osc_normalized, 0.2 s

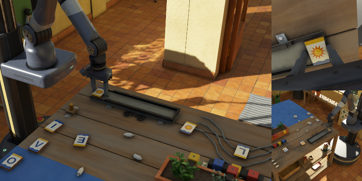R 460 -89 28, 1 0 -100, -100 0 -1, 51. Base. Camera 1228 -1261 962, -37 74 -56, 89 45 0

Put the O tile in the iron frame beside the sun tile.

[0.130, -0.002, 0.006, 0.000, 0.000, 0.000, 0.07, 0.000, 0.000, 0.000]
